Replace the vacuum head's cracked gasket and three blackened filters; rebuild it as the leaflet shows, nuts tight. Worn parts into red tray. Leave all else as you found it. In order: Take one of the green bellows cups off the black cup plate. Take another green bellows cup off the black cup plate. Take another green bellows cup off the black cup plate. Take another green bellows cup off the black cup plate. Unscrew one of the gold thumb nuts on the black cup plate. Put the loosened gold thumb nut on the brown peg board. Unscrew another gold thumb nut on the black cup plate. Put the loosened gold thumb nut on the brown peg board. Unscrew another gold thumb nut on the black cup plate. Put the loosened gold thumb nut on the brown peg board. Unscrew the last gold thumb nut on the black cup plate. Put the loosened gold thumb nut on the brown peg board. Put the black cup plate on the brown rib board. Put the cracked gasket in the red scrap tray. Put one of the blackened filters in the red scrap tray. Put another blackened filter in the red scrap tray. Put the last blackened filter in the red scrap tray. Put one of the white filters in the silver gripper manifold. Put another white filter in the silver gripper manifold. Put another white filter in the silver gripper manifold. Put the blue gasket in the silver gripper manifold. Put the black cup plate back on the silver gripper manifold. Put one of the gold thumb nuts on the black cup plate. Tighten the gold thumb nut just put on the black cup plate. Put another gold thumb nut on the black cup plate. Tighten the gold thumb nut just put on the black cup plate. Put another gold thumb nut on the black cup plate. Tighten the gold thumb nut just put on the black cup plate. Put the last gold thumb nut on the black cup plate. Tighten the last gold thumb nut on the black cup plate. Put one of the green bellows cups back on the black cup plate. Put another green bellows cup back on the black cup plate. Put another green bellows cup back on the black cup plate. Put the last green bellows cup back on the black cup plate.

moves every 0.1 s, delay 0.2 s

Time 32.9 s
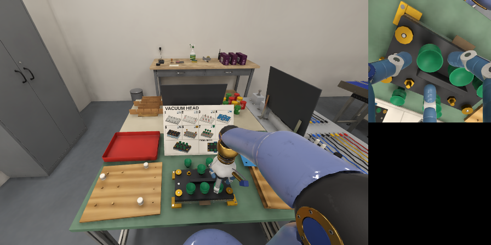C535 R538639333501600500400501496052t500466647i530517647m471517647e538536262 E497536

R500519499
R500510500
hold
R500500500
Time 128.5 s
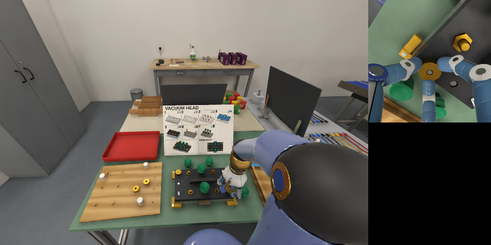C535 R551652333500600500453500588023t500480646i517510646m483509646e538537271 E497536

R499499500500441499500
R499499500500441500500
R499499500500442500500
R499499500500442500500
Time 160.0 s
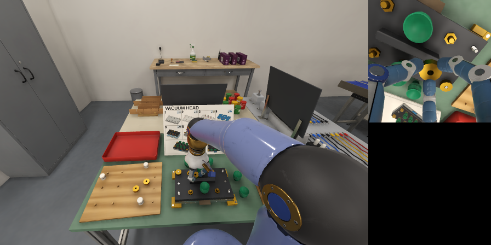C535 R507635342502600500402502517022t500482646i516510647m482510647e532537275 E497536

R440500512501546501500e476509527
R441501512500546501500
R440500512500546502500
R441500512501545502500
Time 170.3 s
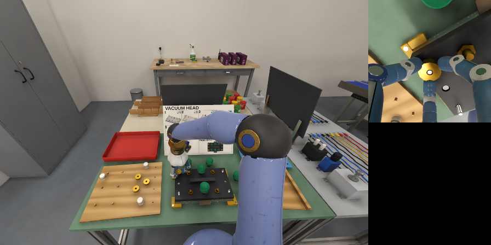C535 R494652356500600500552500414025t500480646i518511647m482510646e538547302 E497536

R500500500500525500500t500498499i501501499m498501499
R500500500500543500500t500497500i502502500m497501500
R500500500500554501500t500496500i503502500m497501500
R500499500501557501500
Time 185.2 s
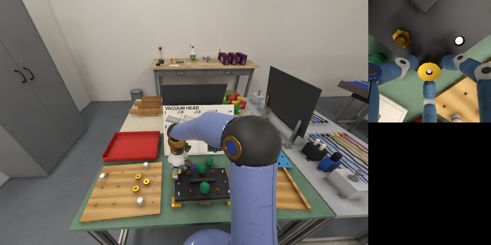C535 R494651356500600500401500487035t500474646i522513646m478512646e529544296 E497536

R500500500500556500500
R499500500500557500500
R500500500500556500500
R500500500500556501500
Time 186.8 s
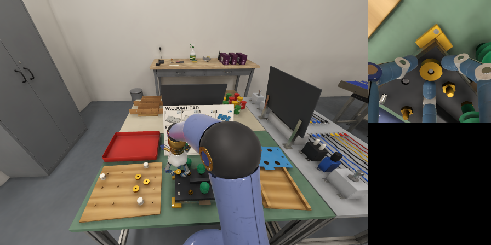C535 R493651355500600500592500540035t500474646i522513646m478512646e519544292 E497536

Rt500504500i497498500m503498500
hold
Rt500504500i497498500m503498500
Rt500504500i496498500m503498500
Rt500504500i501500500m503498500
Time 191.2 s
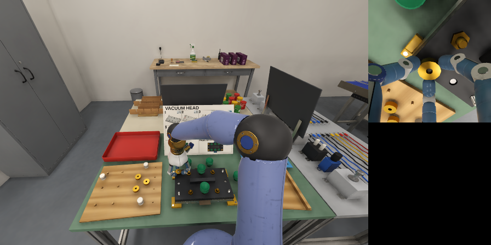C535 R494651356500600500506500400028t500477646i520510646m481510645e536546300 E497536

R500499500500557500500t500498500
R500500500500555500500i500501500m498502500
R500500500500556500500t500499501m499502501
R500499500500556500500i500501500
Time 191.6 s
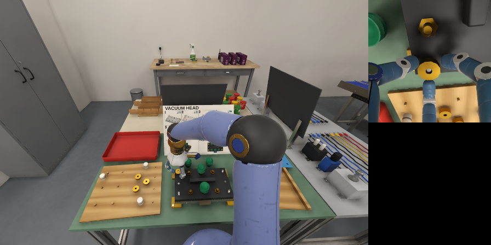C535 R494651356500600500430500429033t500475646i523512646m479511646e532545298 E497536

R500499500500555500500
R500500500500557501500t500499500
R500500500500556501500
R500500500500555500500
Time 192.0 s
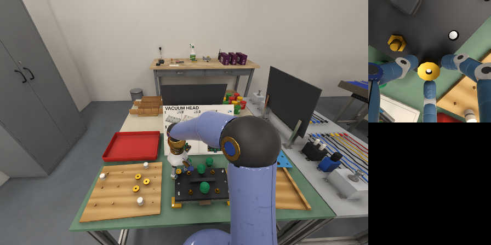C535 R494651356500600500400500506035t500475647i522513646m478513647e529544296 E497536

R500500500500555500500
R500500500500556501500m499500500
R500500500500556501500
R500500500500556500500
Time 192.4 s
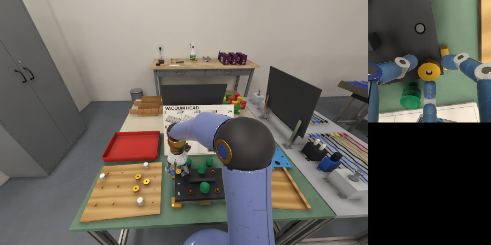C535 R494651356500600500438500578036t500474647i522513646m478513647e526544295 E497536

R499499500500556500500
R500499499500556500500
R500500499500555501500
R500500500500556501500
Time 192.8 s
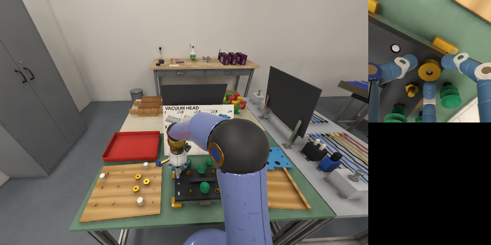C535 R494651356500600500518500598036t500474647i522513646m477513647e523544293 E497536

R500500500500556500500
R500500500500551500500
R500500500500532500500
R500500500500511500500
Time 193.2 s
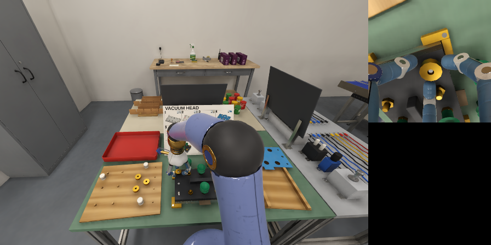C535 R493651356500600500584500554036t500474647i522513646m477513647e520544292 E497536

hold
R500499500500500500500
hold
R501500500t500503500i498499500m503499500
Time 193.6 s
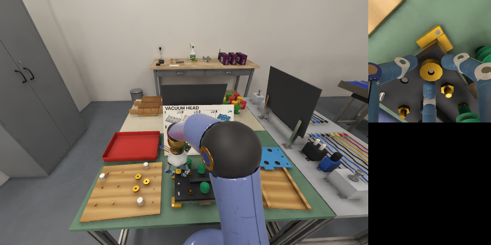C535 R493651356500600500589500545036t500474647i522513646m477513647e520544292 E497536

Rt500505500i496498500m505497500
Rt500505500
Rt500505500i496498500m505497500
Rt500505500i496498500m505497500
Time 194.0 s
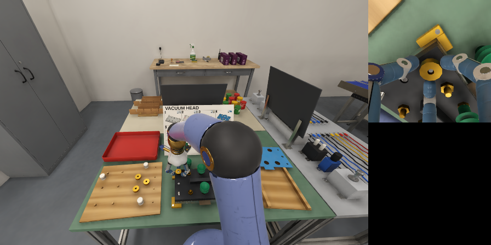C535 R494651356500600500589500545029t500478647i520511646m481511647e520544292 E497536

Rt500505500i500501500m501500500
Rt500502499i496498499m504498498
Rt500507496i490494495m511494494
R500500500t500511494i484490491m517490491
Rt500513494i483490491m518490491
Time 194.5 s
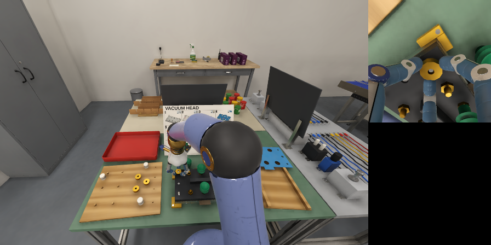C535 R494651356500600500589500545024t500481646i518511647m483510647e520544292 E497536

R500499500500496500500
R500499500500476500500m517491491
R500499500500455500500
R500499500500445500500t500511495m517492491
R499499500500443500500
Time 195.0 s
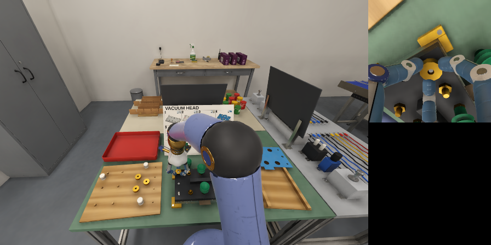C535 R494651355500600499575500566022t500482646i518511646m483509647e521544293 E497536

R499499500500442500500
R499499500500443500500
R499499500500443500500
R499499500500443500500i485489492m519493491
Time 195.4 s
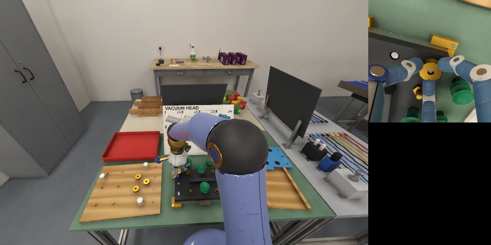C535 R494651355500600500499500600022t500482646i517511646m482509647e524544294 E497536

R499499500500444500500
R499499500500443500500
R498499499500442500500
R498499499500442500500
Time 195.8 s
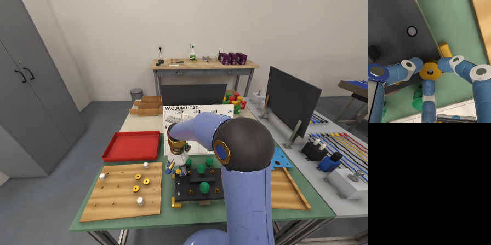C535 R494651356500600500425500566023t500482646i517510646m482509647e527544295 E497536

R499499499500443499500t500512494m519494491
R499499499500443499500
R499499499500443500500
R499499498500442500500
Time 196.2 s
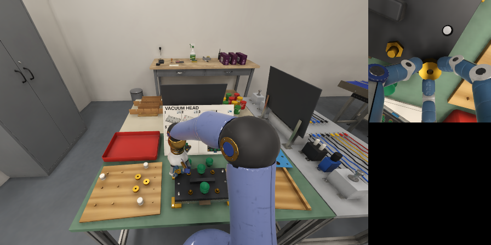C535 R494651356501600500401501485023t500481646i517510646m483508647e530544297 E497536

R499499498500443499500
R500499498499443499500
R500499499499443500500
R500498499500444500500t500513494i484492492m518495492
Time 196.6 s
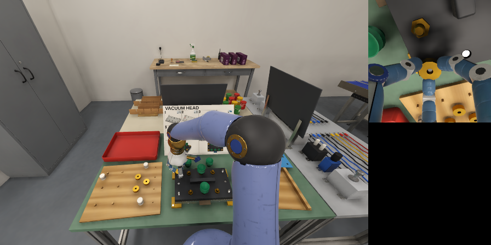C535 R494651356500600501447501415023t500481646i518509646m483508646e533545298 E497536

R500498499500442500500
R501497499500447500500
R501497499500467500500
R500498499500489500500
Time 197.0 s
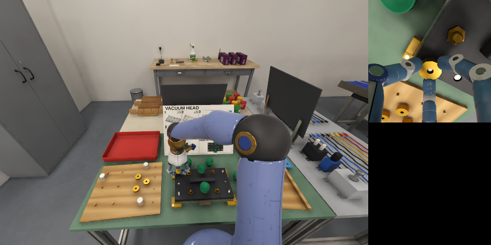C535 R493650356500600500530500405023t500481646i518509647m484509647e538546301 E497536

hold
R501500500500500500500t500510496i485493493m514494493
Rt500508497i487494494m511495495
hold
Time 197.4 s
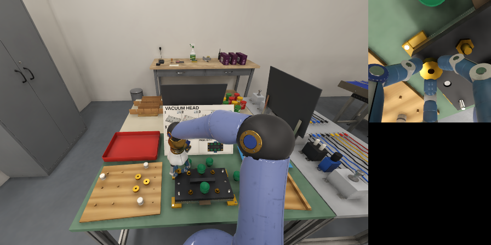C535 R493650356499600500547500412023t500482646i519509647m485510647e539546301 E497536

Rt500509496i486494493m512495494
R500499499
R500494499t500510496i485494493m513494494
R499487500500502500500
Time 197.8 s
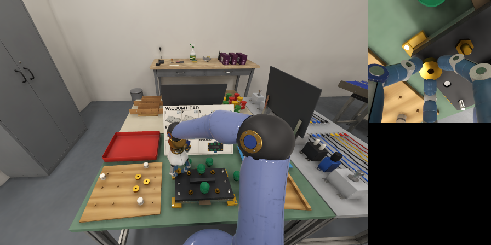C535 R493650356500600500547500412023t500481646i519509647m484510647e539546301 E497536

R491479501500510500500t500508497i487495494m511495495
R480476503500520500500m511495494
R464484506500535500500t500508496i486493493m512494494
R453493507500547500500t500510496i484493492m514493493
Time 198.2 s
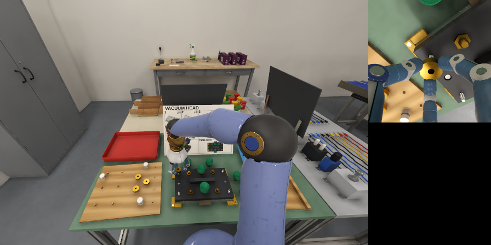C535 R491643356500600500538500408023t500482646i519510647m484510647e536545299 E497536

R448499508500551500500t500511495i482492491m515492492
R447500508500553501500i482491490m516492491
R448500508500553501500
R448500508501553501500
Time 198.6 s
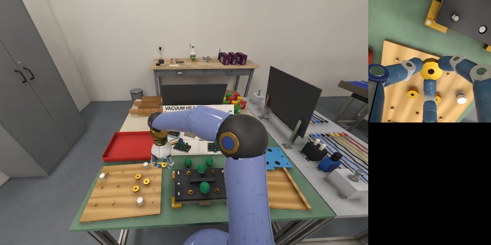C535 R471640359501600500470500404023t500482646i518510647m484510647e523551307 E497536

R447500508501553501500
R447501508501553501500
R451508508501553501500
R458518506501550501500
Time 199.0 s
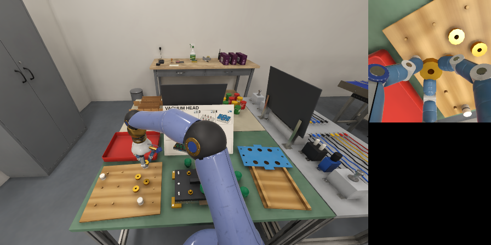C535 R448641363501600500411500455022t500482646i518510646m484510646e505561312 E497536

R474532504501536501500
R489541502500521501500
R498536502500509501500
R501525501
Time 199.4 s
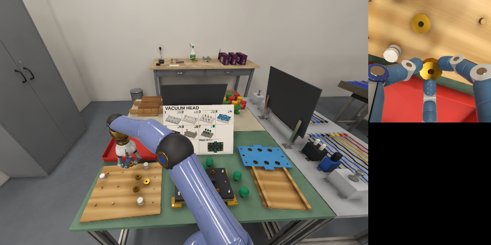C535 R433651365501600500401501515022t500482646i518510646m484510646e493572315 E497536

R501512500
R501503500
Rt500508497i487495494m511496495
hold
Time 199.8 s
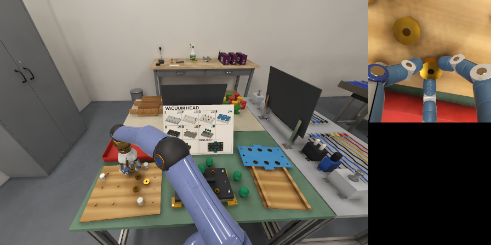C535 R432660365501600500402501520022t500482646i518510646m484510646e492574316 E497536

R500500500t500506498i490496496m508497497
R500500500500501500500t500502499i496498499m503498499
R500500500500503500500t500499500i500499500m500499500
R500499500500503500500t500499500i501500500m499500500
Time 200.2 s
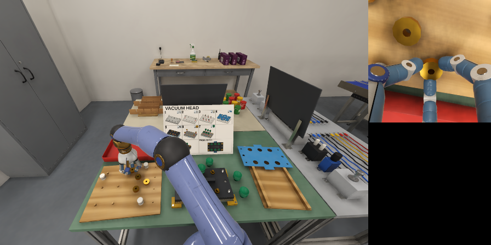C535 R433661365500600500402500520023t500482646i518511646m483510647e492574316 E497536

R500499500500502500500t500498499i501501499m499501499
Rt500498499i502501499m499501499
R500497500t500494499i505503499m495503499
R501489500t500489500i509505500m490506500
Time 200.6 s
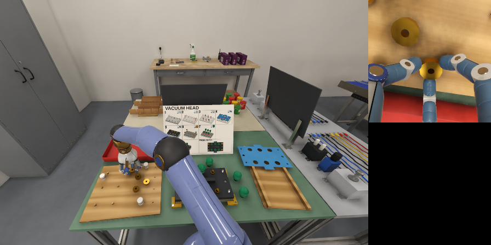C535 R432660365500600500403501524027t500479646i520511647m482511647e492574315 E497536

R501479499t500484501i513508501m486508501
R501466499500501500500t500482501i515509501m484509501
R503457499500502500500t500481500i516510500m484509500
R517458495502511500500t500482500i517510500m483510500
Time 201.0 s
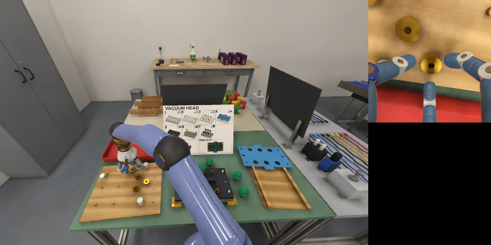C535 R433654365500600500403500524051t500466646i530517647m471517647e494571314 E497536

R534464491503521500500t500482500i517510500m483510500
R548479486503525501500t500482500i517510500m483510500
R556493485503526501500t500487500i511506499m488507499
R560499484503526501500t500492500
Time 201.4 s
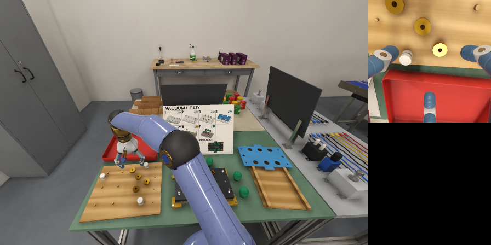C535 R442637363500600503410498544097t500444647i550529647m452528647e504556305 E497536

R561500483503526502500
R561500483503527502500
R560500484503526502500
R559500484503526502500
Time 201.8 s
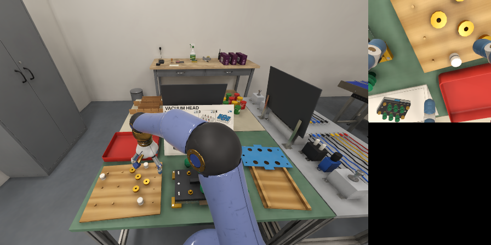C535 R468637356499600509434492575117t500433647i558533646m443533646e519543289 E497536

R559500484503526503500
R559500484502526503500
R559500484502525503500
R556500485502520502500
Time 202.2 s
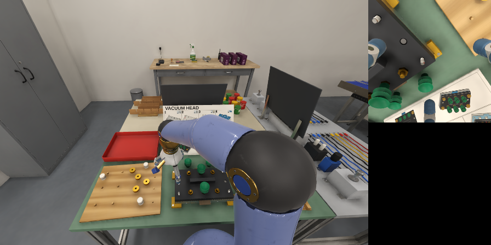C535 R494637349498599515468485594117t500433647i558533646m442533646e531537273 E497536

R551500486501514502500
R540502489501508501500
R528503493500503499500
R514502497
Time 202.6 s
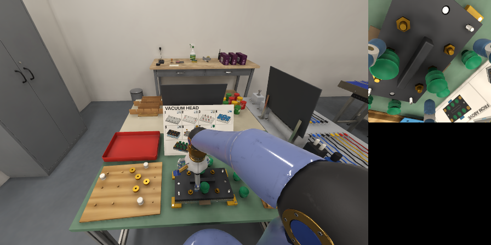C535 R517637342498598519495481598117t500433647i558533646m442533646e538536260 E497536

R505500500
hold
hold
R500500500
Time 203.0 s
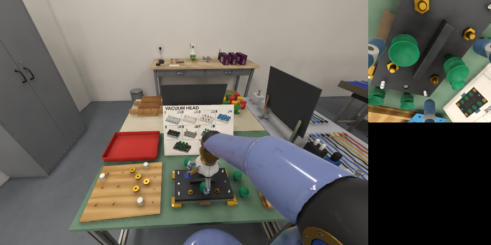C535 R522638341499598519496481598117t500433647i558533646m442533646e538536259 E497536

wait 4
Rt500492500i499499500m501499500
R500501500
Rt500492500
Rt500495500
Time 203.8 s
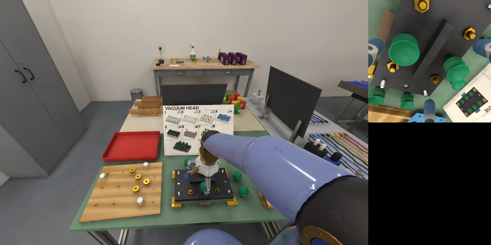C535 R522638341499598519496481598121t500427647i557533646m443533646e538536260 E497536

hold
hold
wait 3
R500509500
R500519501
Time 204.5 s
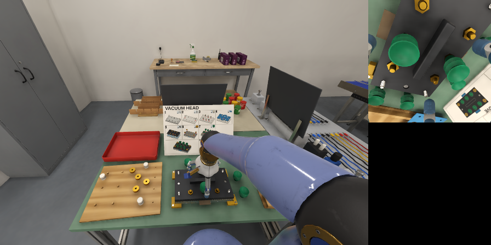C535 R522638341499598519496481598124t500422647i557532646m443533646e538536260 E497536

R501526501
R501528500
R500523500
R500516500
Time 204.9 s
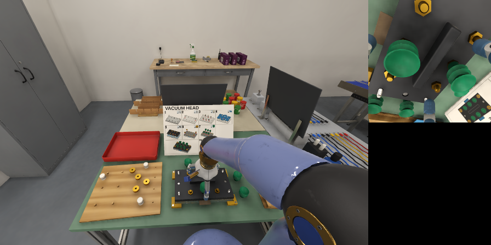C535 R522647341500598518496482598124t500422647i557532646m443533646e536536266 E497536

R500508500
hold
R500500500
hold
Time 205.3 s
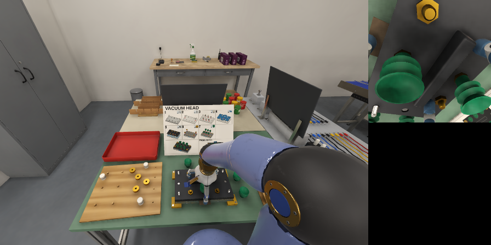C535 R522653341500598519496481598124t500422647i557532646m443533646e535537270 E497536

Rt500507500i491496500m508495500
Rt500513500i482490500m518490500
Rt500513500
Rt500513499m512493500
Rt500516500i488492500m514490500
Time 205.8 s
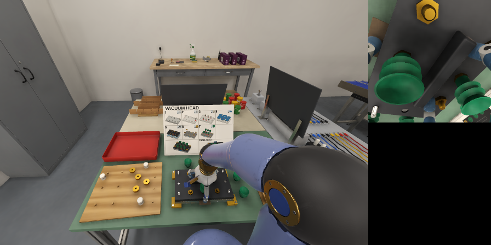C535 R522653341499598519496481598101t500429646i545527646m455528646e535537270 E497536

Rt500521500i485488499m517486498
Rt500529499i482484498m519482497
Rt500535498i483481496m518478495
Rt500542497i484478495m516476494
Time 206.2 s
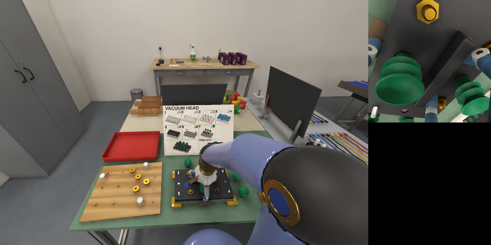C535 R522653341499598519496481598092t500431645i539526647m462526647e535537270 E497536

Rt500543497i486475494m515473493
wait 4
R500498500
hold
hold
R499496500
R500493500
R500489500
R500486500
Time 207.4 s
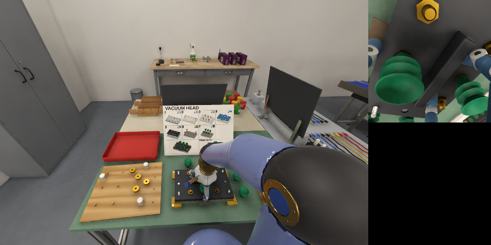C535 R522653341499598518496482598091t500431645i538526647m462526647e535537269 E497536

R500481499t500516502i502494499m499494499
R500479499t500524502i503492498m498491498
R500480499t500532502i504489497m497488498
R500481500t500537501i503485496m498483497
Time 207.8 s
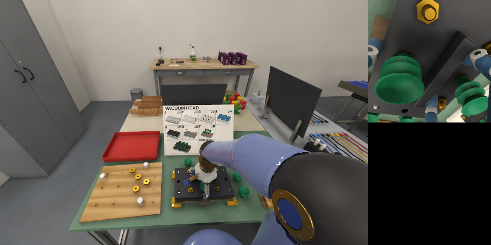C535 R522647341499598518496482598093t500431645i539526647m461527647e536536264 E497536

R501481500t500539499i502480496m499478496
R501482500t500542497i500477496m501476496
R500488499
hold
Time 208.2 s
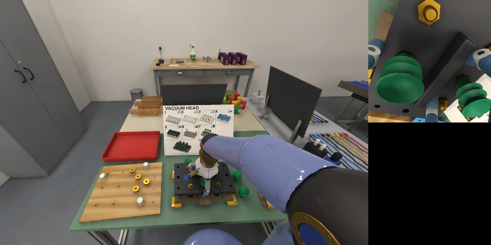C535 R522640341499598518496482598093t500433646i540527645m460527646e538536260 E497536

R500497500
hold
hold
hold
hold
